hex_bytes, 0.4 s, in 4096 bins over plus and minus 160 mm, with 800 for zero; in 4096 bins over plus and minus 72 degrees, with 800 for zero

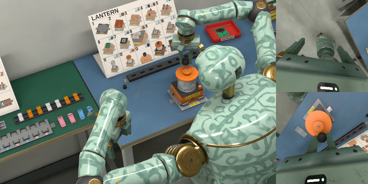R 111 1291 1468, -1 100 0, -100 -1 9, 29. L -151 1254 1009, 0 100 0, 46 0 89, 110. Base. Camera 1471, -5 71 71, 100 7 0

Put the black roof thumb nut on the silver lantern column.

8F37D67D0801802519C33800800800800800800000800800800
